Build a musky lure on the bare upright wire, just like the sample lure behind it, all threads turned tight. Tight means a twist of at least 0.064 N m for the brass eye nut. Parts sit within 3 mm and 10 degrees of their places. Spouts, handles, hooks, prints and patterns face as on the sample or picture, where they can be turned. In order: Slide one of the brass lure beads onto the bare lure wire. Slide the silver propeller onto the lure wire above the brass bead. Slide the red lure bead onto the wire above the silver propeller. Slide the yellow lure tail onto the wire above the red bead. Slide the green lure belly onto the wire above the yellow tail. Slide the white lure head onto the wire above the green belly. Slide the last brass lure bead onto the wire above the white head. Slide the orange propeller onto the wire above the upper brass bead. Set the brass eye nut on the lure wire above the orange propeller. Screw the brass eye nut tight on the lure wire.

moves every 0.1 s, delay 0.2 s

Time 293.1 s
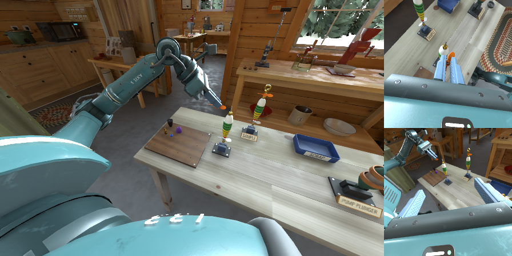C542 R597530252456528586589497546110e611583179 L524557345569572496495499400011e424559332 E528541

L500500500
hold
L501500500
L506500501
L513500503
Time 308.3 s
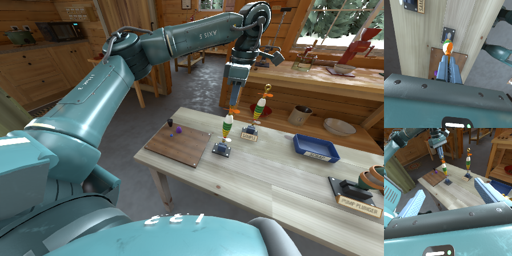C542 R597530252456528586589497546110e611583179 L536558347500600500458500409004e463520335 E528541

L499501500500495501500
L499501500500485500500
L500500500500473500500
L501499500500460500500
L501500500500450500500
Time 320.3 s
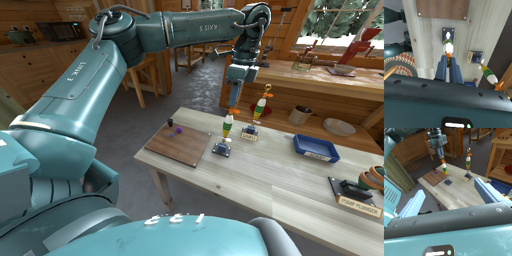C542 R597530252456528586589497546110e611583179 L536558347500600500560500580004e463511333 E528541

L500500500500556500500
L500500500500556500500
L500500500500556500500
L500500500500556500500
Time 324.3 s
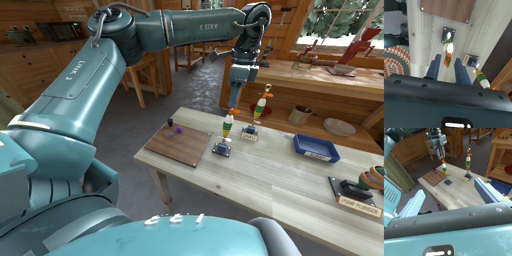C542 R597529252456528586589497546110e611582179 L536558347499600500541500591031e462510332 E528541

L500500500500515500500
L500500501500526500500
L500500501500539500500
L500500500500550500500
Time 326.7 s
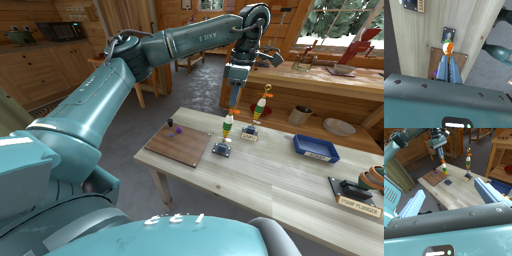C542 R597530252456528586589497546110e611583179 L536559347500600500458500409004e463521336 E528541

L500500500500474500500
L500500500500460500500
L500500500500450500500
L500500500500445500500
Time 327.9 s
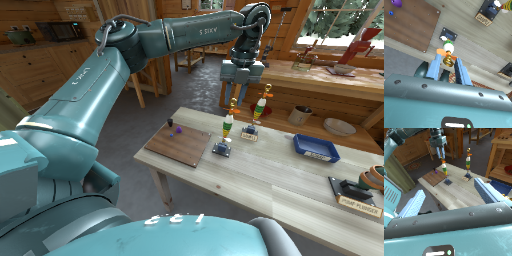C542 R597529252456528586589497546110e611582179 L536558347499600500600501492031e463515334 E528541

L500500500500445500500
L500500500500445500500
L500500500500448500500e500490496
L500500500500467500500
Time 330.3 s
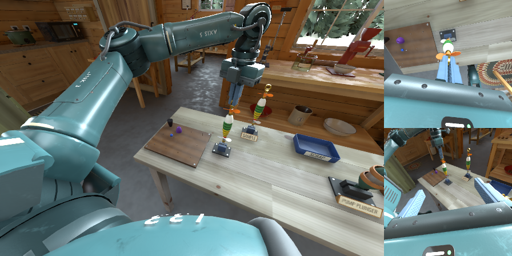C542 R597529252456528586589497546110e611583179 L536558347499600500560500420004e463517335 E528541

L500501500500554500500
L500501500500552500500
L500501500500541500500
L500501500500527500500
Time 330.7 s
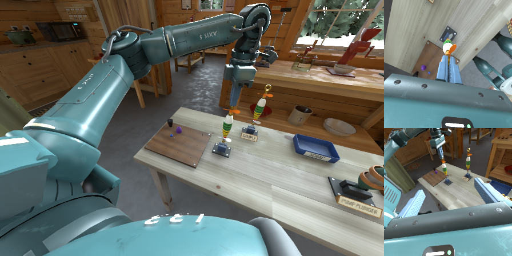C542 R597530252456528586589497546110e611583179 L536559347500600500484500401004e463519335 E528541

L500501500500513500500
hold
hold
L500501500500502500530
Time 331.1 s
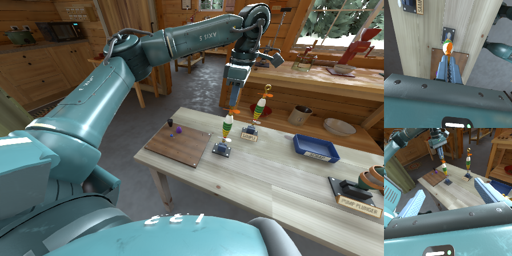C542 R597530252456528586589497546110e611583179 L536559347500600500453500412004e463520336 E528541

hold
hold
hold
L500499500
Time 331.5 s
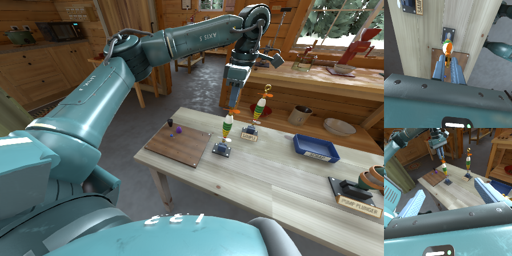C542 R597530252456528586589497546110e611583179 L536559347500600500452500412018e463520336 E528541

hold
hold
hold
L500488500
L498476500e502484495
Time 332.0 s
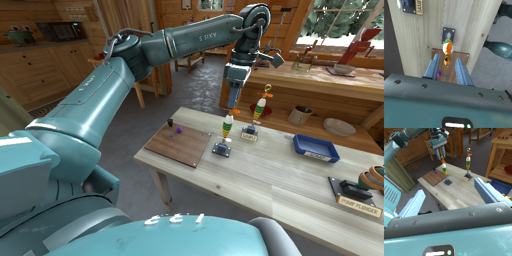C542 R597530252456528586589497546110e611583179 L536559347500600500452500412034e463520336 E528541

L491467498e494474492
L482467497e485473492
L468477496e470480495
L458489495e459491498
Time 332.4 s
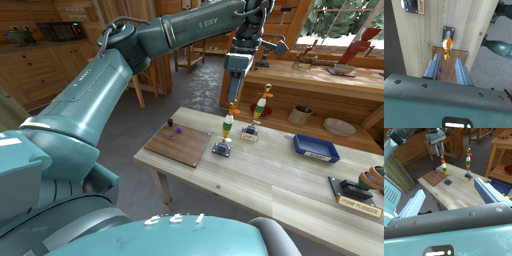C542 R597530252456528586589497546110e611583179 L534550347500600500452500412034e463514334 E528541

L453495494e455498498
L455496494e456495494
L463497495e464495493
L473498496e475499495
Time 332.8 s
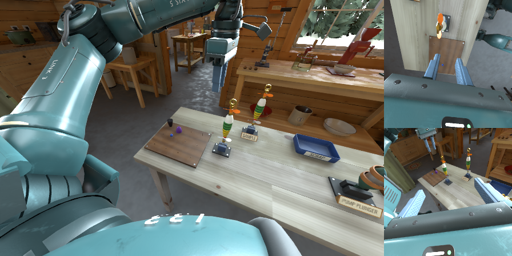C542 R597529252456528586589497546110e611583179 L518543345500600500452500412034e447509332 E528541

L486500499
L496500500
hold
hold
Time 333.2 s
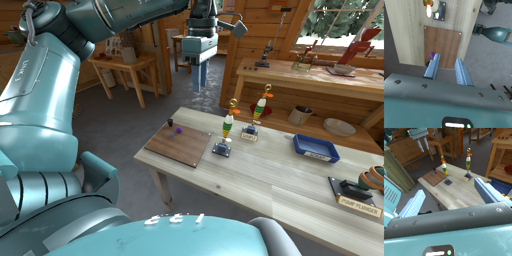C542 R597530252456528586589497546110e611583179 L506543344500600500452500412034e435508330 E528541

hold
hold
L500500500
hold
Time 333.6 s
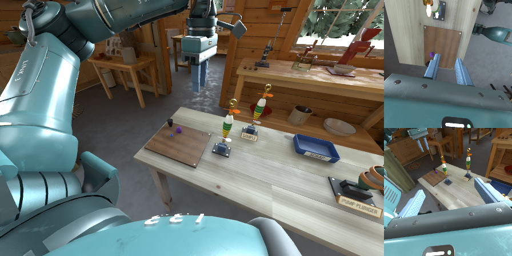C542 R597529252456528586589497546110e611583179 L506542344500600500452500412034e435508330 E528541

hold
hold
hold
hold
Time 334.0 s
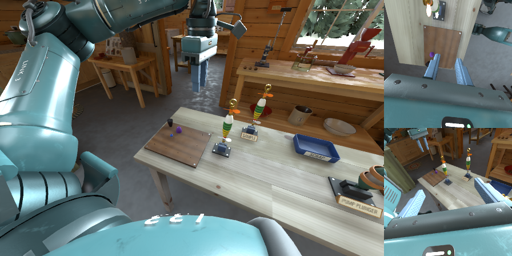C542 R597529252456528586589497546110e611583179 L506542344500600500452500412034e435508330 E528541

hold
hold
hold
hold
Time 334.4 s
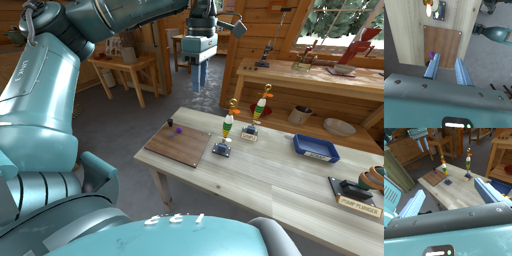C542 R597530252456528586589497546110e611583179 L506542344500600500452500412034e435508330 E528541

done
